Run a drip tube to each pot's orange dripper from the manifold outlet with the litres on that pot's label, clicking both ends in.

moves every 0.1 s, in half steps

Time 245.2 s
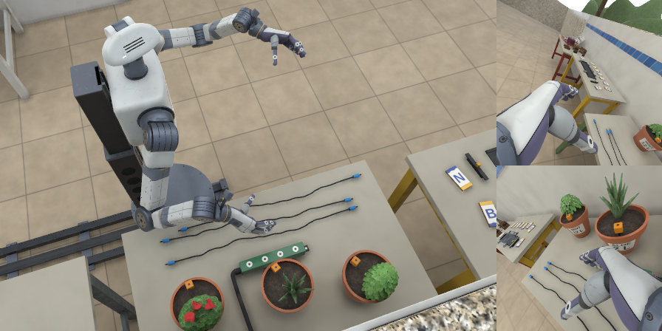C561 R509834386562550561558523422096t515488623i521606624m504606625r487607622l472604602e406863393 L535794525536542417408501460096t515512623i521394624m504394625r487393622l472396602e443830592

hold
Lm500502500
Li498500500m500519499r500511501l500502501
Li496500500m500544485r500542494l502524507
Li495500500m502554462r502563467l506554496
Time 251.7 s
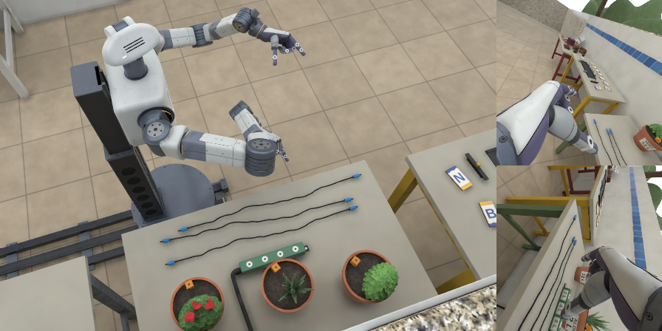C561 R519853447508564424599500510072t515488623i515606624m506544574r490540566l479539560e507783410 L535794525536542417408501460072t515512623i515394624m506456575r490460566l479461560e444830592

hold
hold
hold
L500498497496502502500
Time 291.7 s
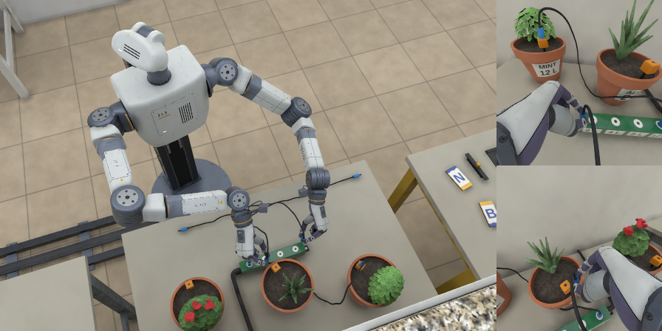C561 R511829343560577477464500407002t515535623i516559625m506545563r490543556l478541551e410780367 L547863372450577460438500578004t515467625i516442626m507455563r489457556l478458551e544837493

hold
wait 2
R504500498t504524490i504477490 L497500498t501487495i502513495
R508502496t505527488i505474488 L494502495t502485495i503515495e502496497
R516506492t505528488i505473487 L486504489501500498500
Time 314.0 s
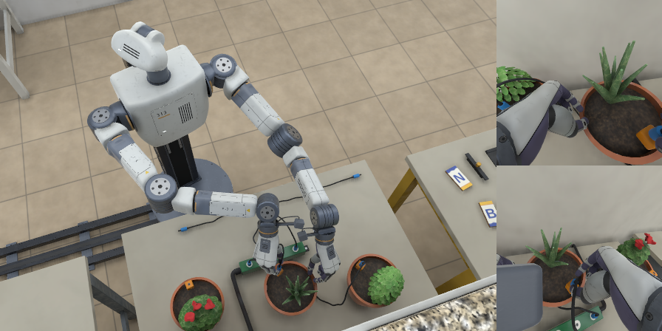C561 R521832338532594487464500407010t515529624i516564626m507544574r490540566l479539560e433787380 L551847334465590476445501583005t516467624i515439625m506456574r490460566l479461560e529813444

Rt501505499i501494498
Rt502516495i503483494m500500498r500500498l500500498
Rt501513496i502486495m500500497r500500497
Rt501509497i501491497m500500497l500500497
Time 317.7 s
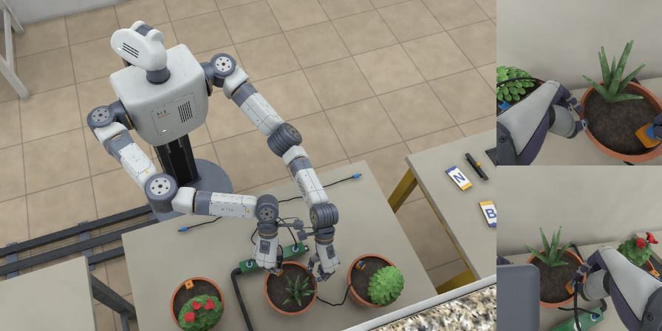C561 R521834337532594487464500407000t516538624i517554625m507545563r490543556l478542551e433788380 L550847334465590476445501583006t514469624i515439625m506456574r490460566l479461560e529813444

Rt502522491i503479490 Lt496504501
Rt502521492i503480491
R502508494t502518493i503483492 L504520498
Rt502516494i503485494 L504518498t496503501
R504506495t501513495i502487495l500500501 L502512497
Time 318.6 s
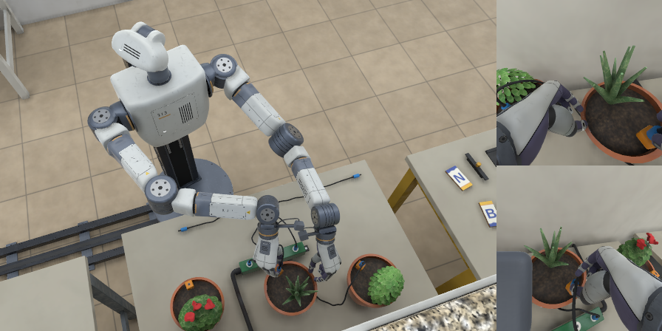C561 R521833337532594488464500407009t515531624i516563625m507545570r490540562l478540555e432788380 L551845334465591477445500583008t511471626i515439625m506456574r490460566l479461560e530812444

R484480508t500490501i499507501m499499504r500500504l500500502 L510460520505502491500t503506499
R473474512500500503500t500493500l500500502 L519468538508504483500t504504499i500493500e533490529
R465474516500496510500t500498500i499500500e472474481 L529482556511504476500
R458478521501492518500t500502500i500499500 L543498575515506471500
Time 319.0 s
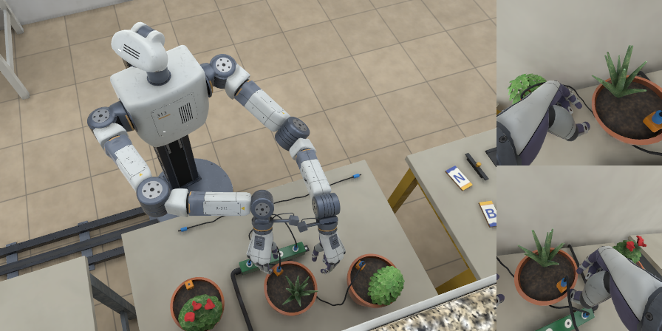C561 R515828339528595488465498406021t515521624i515570626m506543574r490540566l478540558e428785377 L556839343477596483447502585018t515476625i515431625m507456574r490460566l479461560e536810450

R449484526500488526500t500503500l501500501 L549510587516506467500
R437498534502486530500t500503500 L553520595516506467500
R426512539501484534500 L551526596516506470500
R420526544502482537500l500499501e459490478 L553528598515506471500
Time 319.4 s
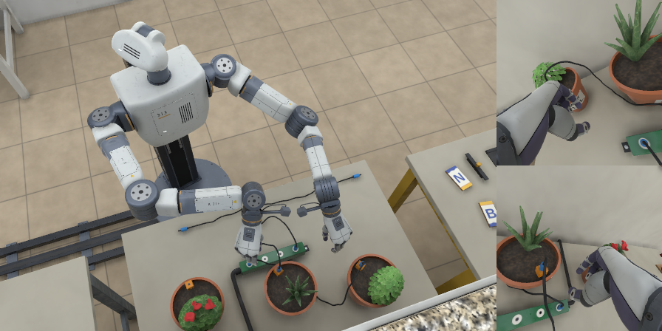C561 R501828346509599490476492403018t515524624i515569626m506543574r490540566l479540559e421781372 L567842362498600494451504587018t515476625i515431625m507456574r490460566l479461560e545813464

R414534547503482538500e460494479 L553530598514506473500
R415538550502482537500e464498482 L553532598513506474500
R411544555502484537500e465504483 L552532599514506476500
R411548555501484534500e471492488 L550534598514504476500
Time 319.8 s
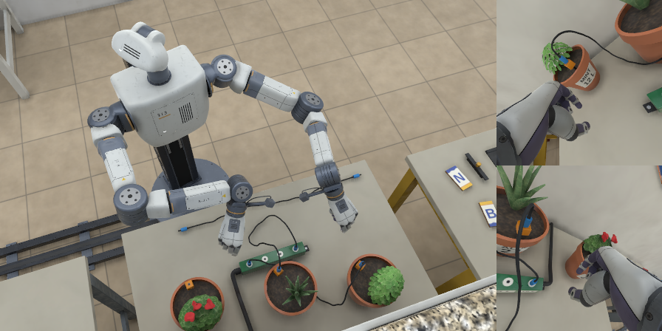C561 R486835355489599490488489401017t515524624i515569626m506543574r490540566l479539560e413780368 L577848380514599502455505589018t515476625i515431625m507456574r490460566l479461560e552816482

R411552555502484532500e473478492 L548536597513504477500
R413556556502484532500e486468499 L549538600511504476500
R416558558502486532500e494482501 L549538600511504476500
R418562562501486534500e504506501 L548540601513504474500
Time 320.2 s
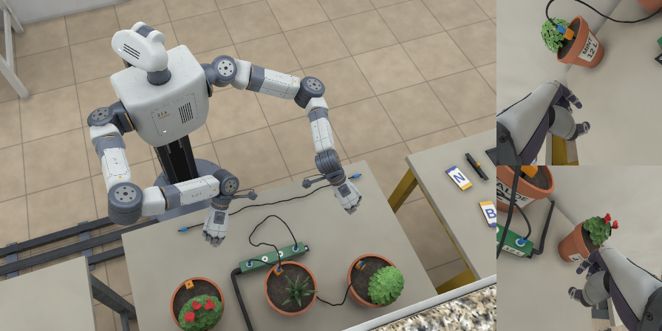C561 R465847368466593488503488401017t515524624i515569626m506543574r490540566l479539560e409776367 L588856402533594510458505591018t515476625i515431625m507456574r490460566l479461560e555815500

R420564562503484535500e516510505 L543542600514506476500
R427568560503484535500e527502511 L540542601514506473500
R433566559503484535500e540512517 L538542601515506471500
R441566558502484537500 L532546602516506470500
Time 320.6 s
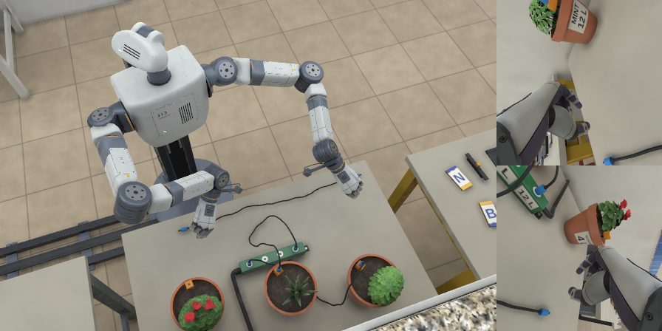C561 R450859379447583484517492402017t515524624i515569626m506543574r490540566l479539560e413778369 L597864423551584517463503593018t515476625i515431625m507456574r490460566l479461560e555813517

R448566556502482537500 L529544599516506467500
R459564552502484537500 L519546592516506467500
R471554543501486531500 L511540580514506470500
R481544534500488526500 L504532562511504476500
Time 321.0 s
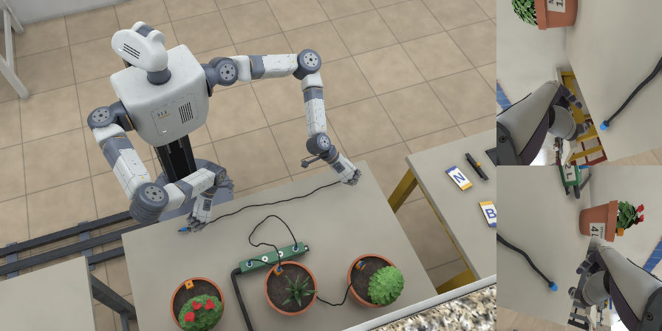C561 R442870388432570478528497404017t515524624i515569626m506543574r490540566l479539560e423788373 L601870439567571522467501594018t515476625i515431625m507456574r490460566l479461560e552809529

R489532524502490517500 L501522541508502483500
R494518513500496510500 L498512522505502491500
hold
R500502500502500501500 L500502503
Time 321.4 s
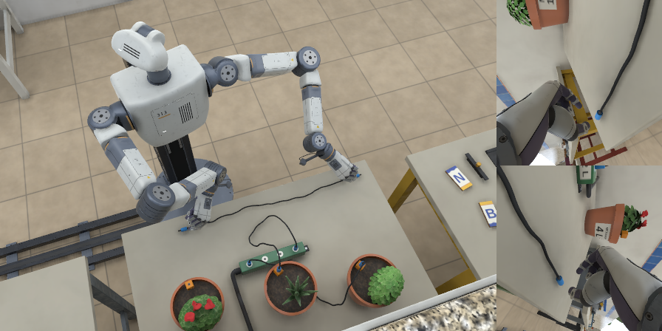C561 R440874391427564475532499405017t515524624i515569626m506543574r490540566l479539560e426792376 L601873445573565524469500595018t515476625i515431625m507456574r490460566l479461560e552808532

R500500500 L500500500
hold
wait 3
R497498500
hold
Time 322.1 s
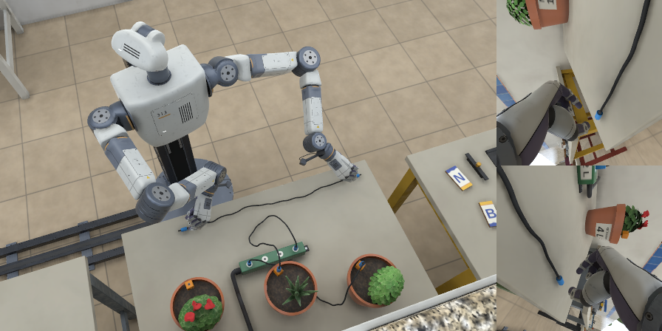C561 R440874391427564476532500405017t515524624i515569626m506543574r490540566l479539560e426792375 L601873445572565524469500595018t515476625i515431625m507456574r490460566l479461560e552808532

hold
hold
R497506500 L504506501
R494512498 L508512503
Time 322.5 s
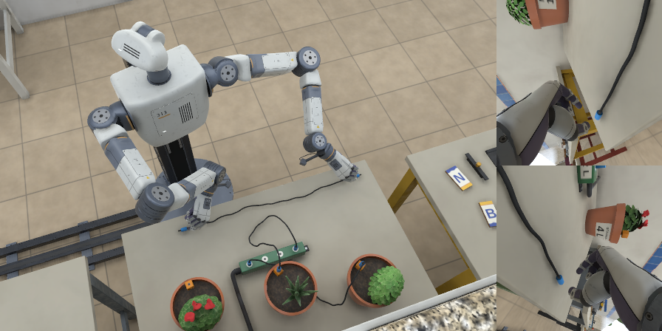C561 R440874391427564476532500405017t515524624i515569626m506543574r490540566l479539560e426792375 L601874445573565524469500595018t515476625i515431625m507456574r490460566l479461560e552808532

R488524496 L513524506
R484530495i500498500 L518530506t500497500i500503500
R482536496500502500500t500505499i500494499l500500499e498516499 L518536506t500494499i500504499r500500499
R485536496t500503500i500497500l500501500 L515536507501500498500t500497500i500503500r499500500e501512488
